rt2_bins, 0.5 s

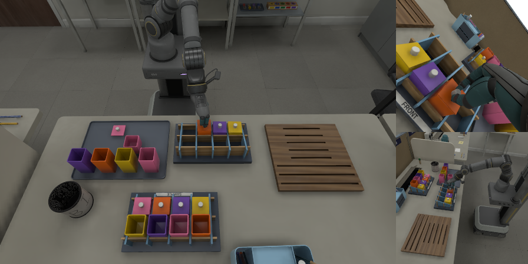R 579 204 101, 2 2 -100, 99 14 3, 2, tips 13 29 105, 14 49 106, 6 37 52. Base. Camera 1009 188 694, -55 -1 -83, 0 100 -1

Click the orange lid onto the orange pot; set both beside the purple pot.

0 127 129 118 126 128 128 255 128 128 128 128 128 128 128 128 128 128 128 128
